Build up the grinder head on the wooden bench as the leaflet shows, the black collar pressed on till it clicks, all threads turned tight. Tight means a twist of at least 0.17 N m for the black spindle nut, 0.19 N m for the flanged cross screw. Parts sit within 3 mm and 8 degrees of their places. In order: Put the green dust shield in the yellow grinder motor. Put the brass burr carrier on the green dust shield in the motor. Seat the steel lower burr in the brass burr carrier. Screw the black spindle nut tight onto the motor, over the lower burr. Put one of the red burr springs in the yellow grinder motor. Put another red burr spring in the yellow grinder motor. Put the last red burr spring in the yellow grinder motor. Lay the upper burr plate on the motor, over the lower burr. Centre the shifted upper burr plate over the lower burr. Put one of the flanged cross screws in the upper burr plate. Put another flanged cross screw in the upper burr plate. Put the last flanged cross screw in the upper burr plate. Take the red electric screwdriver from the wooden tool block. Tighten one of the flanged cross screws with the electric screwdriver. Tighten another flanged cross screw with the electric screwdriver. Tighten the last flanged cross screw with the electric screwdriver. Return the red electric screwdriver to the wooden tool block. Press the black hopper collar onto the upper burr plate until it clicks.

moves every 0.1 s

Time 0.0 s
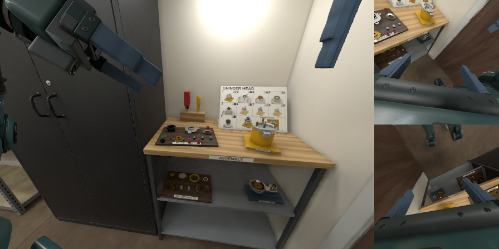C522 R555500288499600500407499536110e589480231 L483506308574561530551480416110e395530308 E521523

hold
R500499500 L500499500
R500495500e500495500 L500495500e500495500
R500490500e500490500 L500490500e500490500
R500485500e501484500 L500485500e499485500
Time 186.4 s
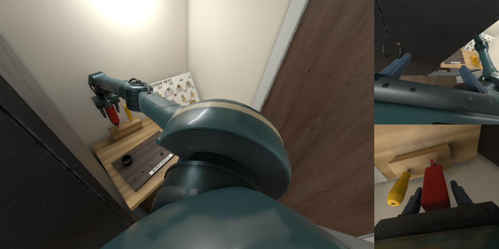C538 R392605402480596520430501428062e461548345 L422500208466561572581480555110e427523121 E427539

R500508500
hold
hold
R500500500500500500460
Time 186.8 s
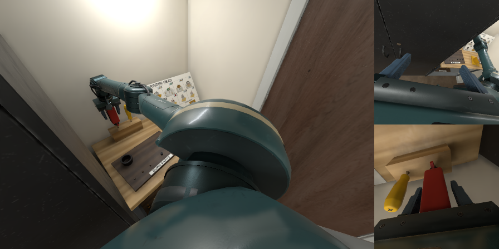C538 R392607402480596520430500428062e461549344 L422500208466561572581480555110e427523121 E427539

R500500500500500500460
R500500500500500500460
R500500500500500500460
R500500500500500500460
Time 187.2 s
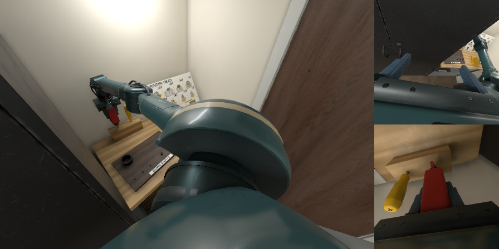C538 R392607402480596520430501428042e461549344 L422500208466561572581480555110e427523121 E427539

R500500500500500500490
R500500500500500500490
R500500500500500500490
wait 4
R500489500
R500478500
R500466500
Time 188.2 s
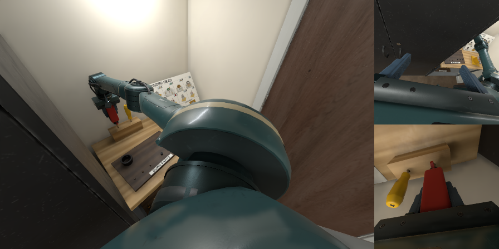C538 R392603402480596520430501428042e462548345 L422500208466561572581480555110e427523121 E427539

R500461499
R500459499
R501460500500501500500
R505459501500505500500
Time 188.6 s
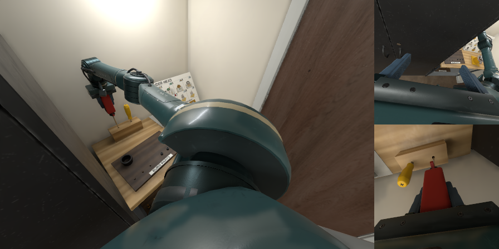C538 R392587402480596520430500429042e462540346 L422500208466561572581480555110e427523121 E427539

R511459502500509500500
R524465504500512500500
R536473505500515500500
R547479506500517500500
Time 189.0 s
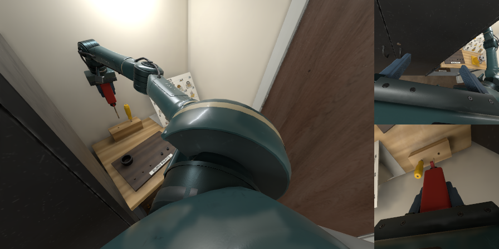C538 R400573403484596523419501441042e472535352 L422500208466561572581480555110e427523121 E427539

R552483506500518500500
R556486507500518500500
R558488507499517500500
R559490507499517500500
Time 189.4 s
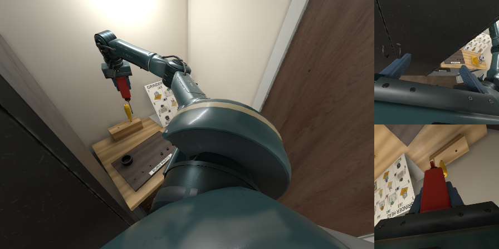C538 R423567406490596527407500463042e494536361 L422500208466561572581480555110e427523121 E427539

R559491507500517500500
R558493507500517500500
R559494507500517500500
R559495508500516500500
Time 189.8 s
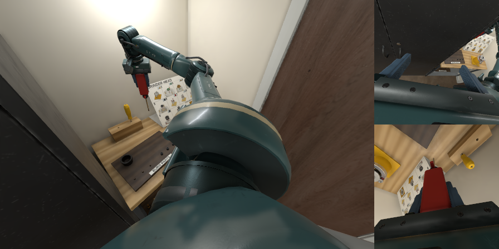C538 R447564409496596528401500486042e513538364 L422500208466561572581480555110e427523121 E427539

R559496508500516500500
R559497507500517500500
R559498506500517500500
R559499506499517500500
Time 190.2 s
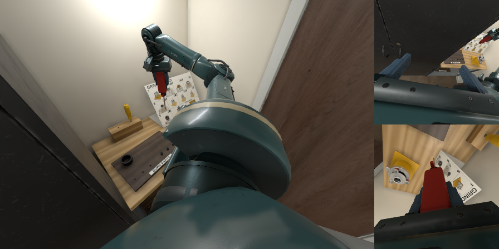C538 R471563412503596529401500510042e530540362 L422500208466561572581480555110e427523121 E427539

R558500507499516500500
R558501507500517499500
R558502506500517499500e531507488
R558504506500518500500e528509488 Le499500501
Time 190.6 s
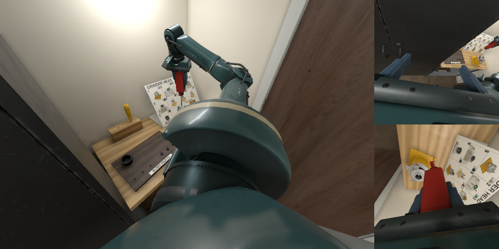C538 R496564415510596527406500534042e544542357 L422500208466561572581480555110e427523121 E427539

R556506506500519500500e527506487
R548508505500518500500e524498488
R538509503500516499500e519494490
R524508502500512500500e513493492
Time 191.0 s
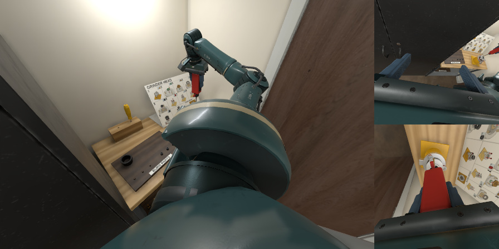C538 R516568417516596523418500557042e553543352 L422500208466561572581480555110e426524121 E427539

R512507501500508500500e507494495 Le502499498
R504504500500505500500e502497498
Re500499500
hold
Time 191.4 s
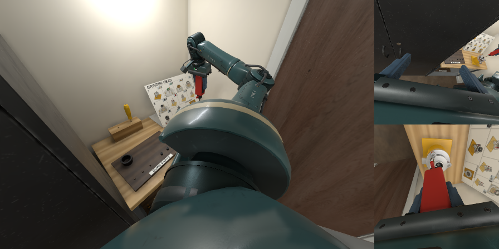C538 R519570417518596522423500563042e555541351 L422500208466561572581480555110e427523121 E427539

hold
hold
R500501500
R500504499
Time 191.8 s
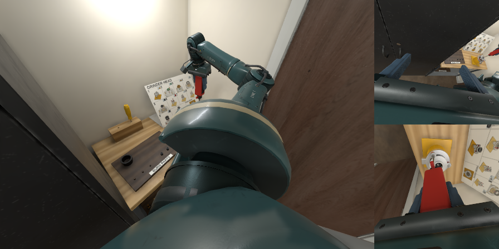C538 R519570417518596522422500563042e555541351 L422500208466561572581480555110e427524121 E427539

R500506499
R500506499
R500506500
R500506500
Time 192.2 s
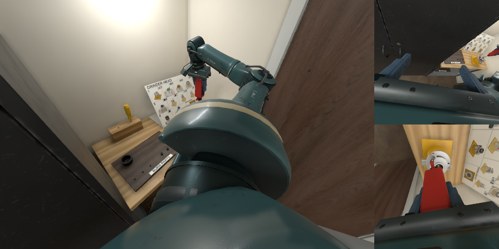C538 R519573417518596522423500563042e556541350 L422500208466561572581480555110e427524121 E427539

R500506500
R500507500
R500507501500500500500
R500508501
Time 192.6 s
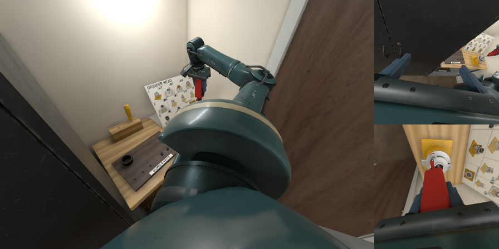C538 R519573417518596523423500563042e556541350 L422501208466560572581480555110e427524122 E427539

hold
hold
R501508502
hold
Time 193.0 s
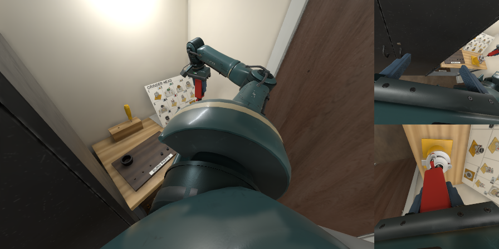C538 R519574417518596523423500563042e556541350 L422501208466560572581480555110e427524122 E427539

R501509502
hold
hold
hold
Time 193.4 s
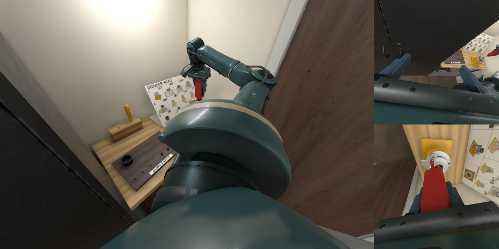C538 R519574417518596523423499563042e557541350 L422501208466560572581480555110e427524122 E427539

hold
hold
hold
hold
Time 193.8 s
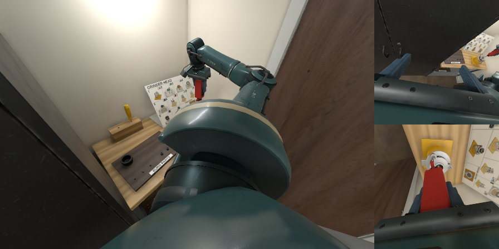C538 R519574417518596523423500563042e557541350 L422501208466560572581480555110e427524122 E427539

hold
R500508501
hold
R501508502
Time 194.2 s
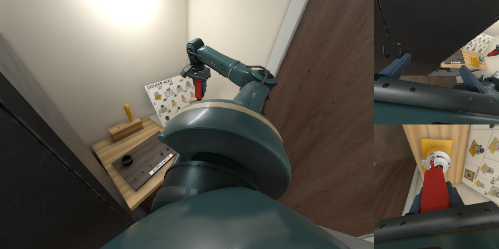C538 R519574417518596523423500563042e557541350 L422501208466560572581480555110e427524122 E427539

R501508502
hold
R500509501
hold
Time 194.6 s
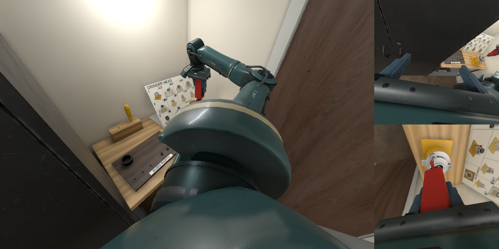C538 R519574417518596523423499563042e557541350 L422501208466560572581480555110e427524122 E427539

hold
R501508502
hold
R501508502
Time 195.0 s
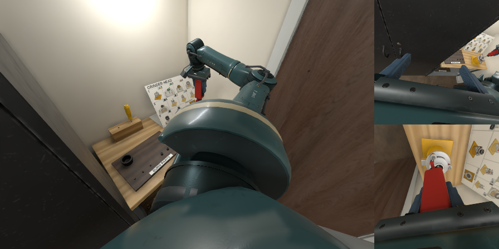C538 R519574417518596523421500562042e557541350 L422501208466560572581480555110e427524121 E427539

hold
R501509501
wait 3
R501503502499498500500
R501498502499495500500
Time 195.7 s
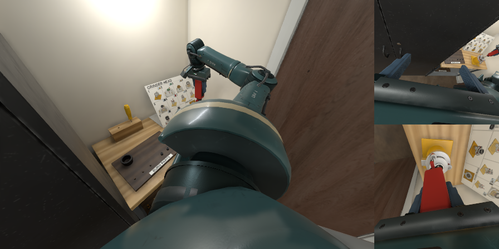C538 R519574417518596524421500561042e557541350 L422501208466560572581480555110e427524121 E427539

R501495502499495500500
R501493500
R500489499
R500487500501501500500
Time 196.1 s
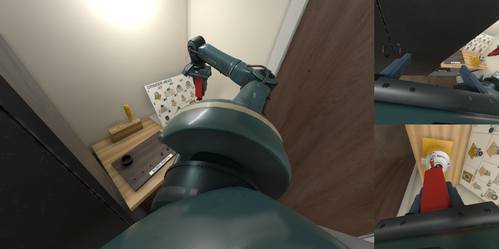C538 R519572417517596523418500558042e557540350 L422500208466561572581480555110e427523121 E427539

R505487504500505500500e497493501
R513489508500509500500e498489500
R524493515500513500500e496489502
R531496520500516500500
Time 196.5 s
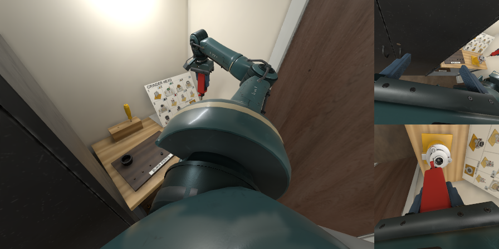C538 R524567421519596521425500567042e555536350 L422500208466561572581480555110e427523121 E427539

R530500519500516500500
R524503515501514500500
R516504510501510500500
R509504505501506500500
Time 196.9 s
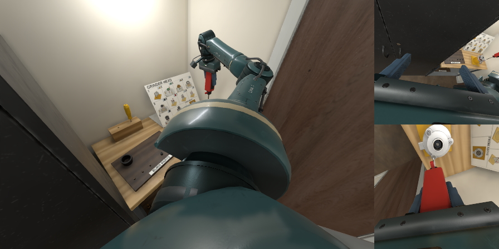C538 R535568427523596517440500580042e553536352 L422500208466561572581480555110e427523121 E427539

R503503502500503500500
hold
hold
hold
hold
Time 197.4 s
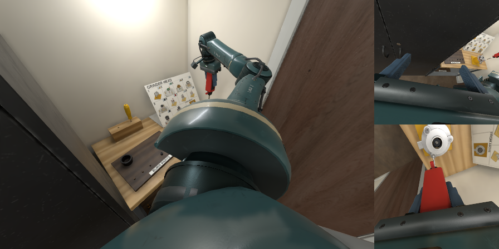C538 R536570428523596517442500582042e552536352 L422500208466561572581480555110e427523121 E427539

R500502500
R500505500
R500506500
R500506500
